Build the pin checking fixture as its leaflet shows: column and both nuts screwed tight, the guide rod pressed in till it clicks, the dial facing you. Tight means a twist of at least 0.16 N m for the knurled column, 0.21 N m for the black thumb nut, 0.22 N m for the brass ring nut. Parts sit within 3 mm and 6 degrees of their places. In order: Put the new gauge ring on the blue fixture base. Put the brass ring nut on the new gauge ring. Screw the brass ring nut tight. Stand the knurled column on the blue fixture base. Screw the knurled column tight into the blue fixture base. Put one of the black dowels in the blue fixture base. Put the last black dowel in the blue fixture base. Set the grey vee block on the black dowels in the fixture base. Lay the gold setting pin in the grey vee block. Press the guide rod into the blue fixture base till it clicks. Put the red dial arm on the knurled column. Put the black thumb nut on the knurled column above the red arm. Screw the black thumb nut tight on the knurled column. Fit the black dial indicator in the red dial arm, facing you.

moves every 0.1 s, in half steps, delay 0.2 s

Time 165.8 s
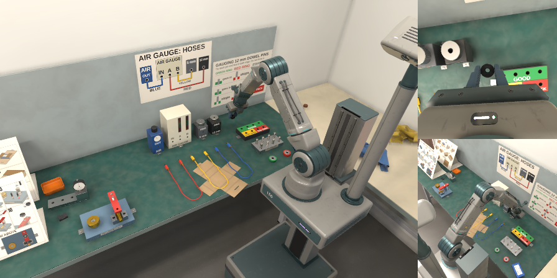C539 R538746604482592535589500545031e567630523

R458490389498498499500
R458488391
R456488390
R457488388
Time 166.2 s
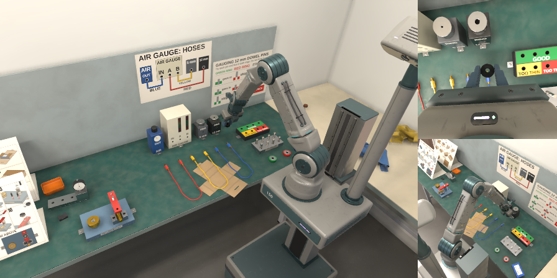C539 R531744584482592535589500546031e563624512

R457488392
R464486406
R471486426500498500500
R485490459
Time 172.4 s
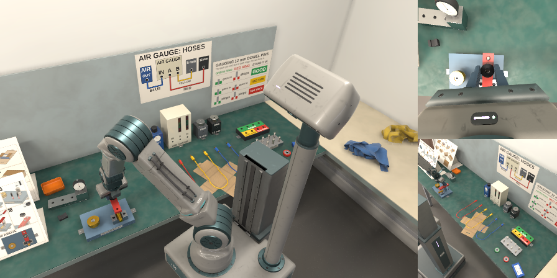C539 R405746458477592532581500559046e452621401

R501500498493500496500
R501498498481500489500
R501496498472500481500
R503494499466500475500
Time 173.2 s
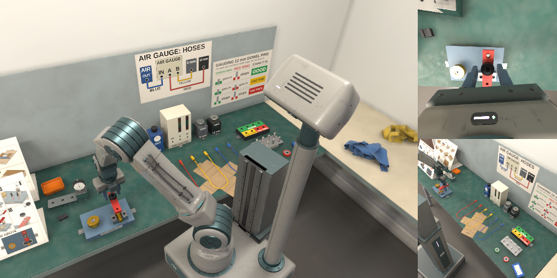C539 R405745458494600508581500559044e447625405

R501498498497500498500
hold
hold
R500500500500456500500
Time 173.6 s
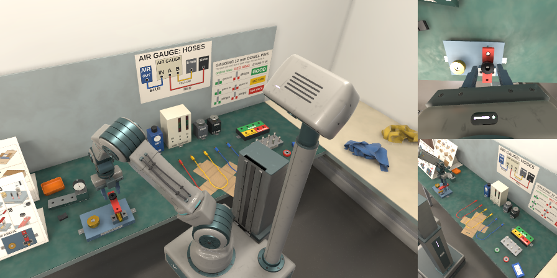C539 R406744457500600500581500559044e446626407

R500500500500412500500
R500500500500390500500
R500500500500388500500
R498500499500388500500
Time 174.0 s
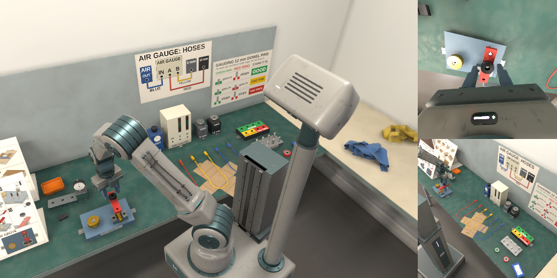C539 R406744457500600500561500580044e448625409

R500500500499388502500
R500500500500388500500
R500500500500388500500
R500500500500388500500
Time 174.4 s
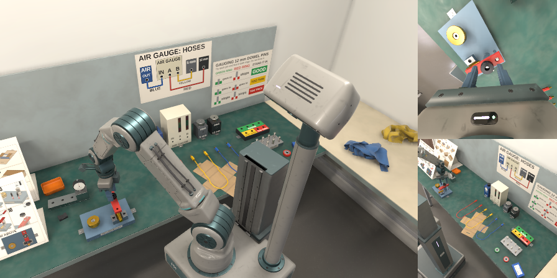C539 R406745458500600500486500599044e452624416

R500500500498388499500
R500500500500388500500
R500500500499388502500
R502500501499388502500
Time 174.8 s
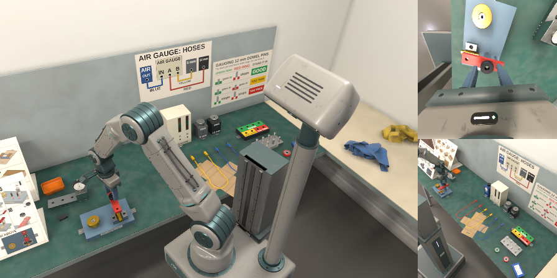C539 R406745458500600500414500552044e458623424

R502500501500388500500
R498500499500388500500
R499500497500388500500
R500500500498390499500
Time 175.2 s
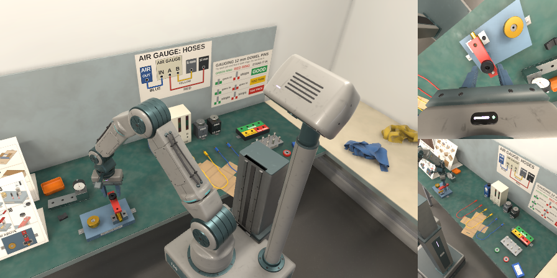C539 R406745458500600500403500475044e462624431

R502500501498396499500e528512546
R500500500499432502500
hold
R499500497500496500500
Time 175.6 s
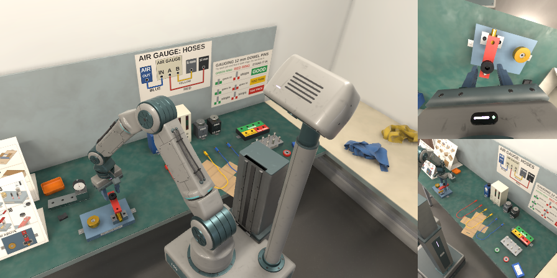C539 R406745458501600500446500416044e467626438

hold
hold
R502506501e505504510
R502512501e506508518
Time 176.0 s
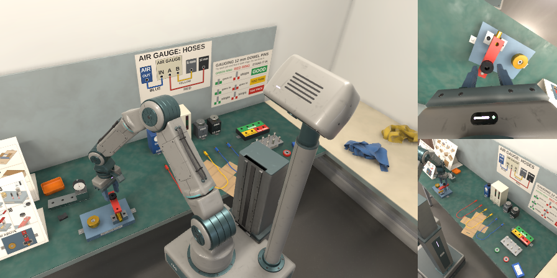C539 R406745457500600500450500413044e467626438

R502514501e504510516
R500510500501500503500e503506511
R498506499e503504507
hold
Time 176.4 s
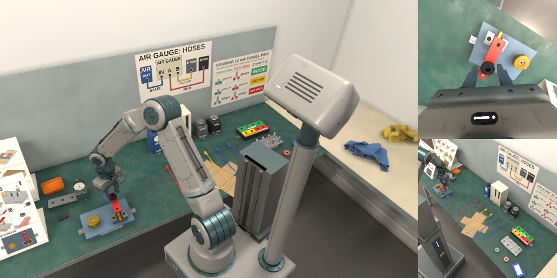C539 R406747458500600500450500414044e468627441

hold
R500498500500500500479
hold
hold
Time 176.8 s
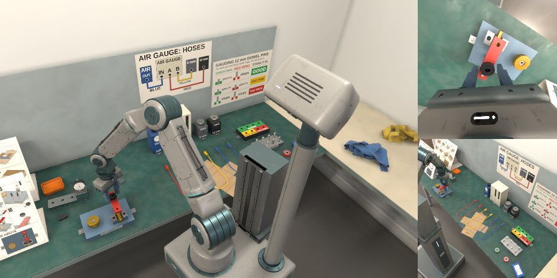C539 R406747458499600500450499413044e468628442

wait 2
R502502501
R500504500500508500500
R500506500500544500500
R500506500500586500500
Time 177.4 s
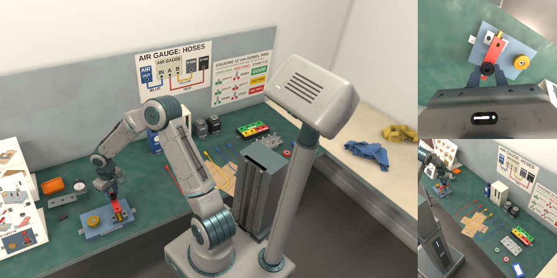C539 R406747457499600500450499414031e468628441

R500506500498610499500
R500506500498614499500
R500506500500614500500
R500504500500616500500
